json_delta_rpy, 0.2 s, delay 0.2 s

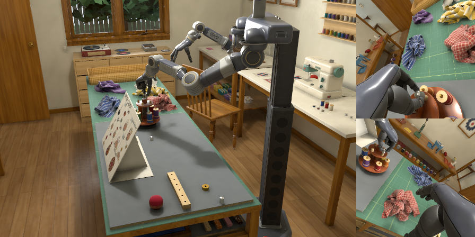R 440 -365 317, 0 0 -100, 97 26 0, 96, tips 15 -12 123, 21 106 124, 4 106 125, -13 107 122, -28 104 102. L 632 -89 197, 0 1 -100, -76 65 1, 4, tips 16 -33 125, 15 -60 126, 6 -45 64, -10 -42 58, -22 -41 52. Base. Camera 309 1778 841, 7 -92 -39, -100 -7 -2

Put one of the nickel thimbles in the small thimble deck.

{"left": {"rotation": {"roll": -0.1, "pitch": 0.1, "yaw": -0.2}, "grip": 0.00}}
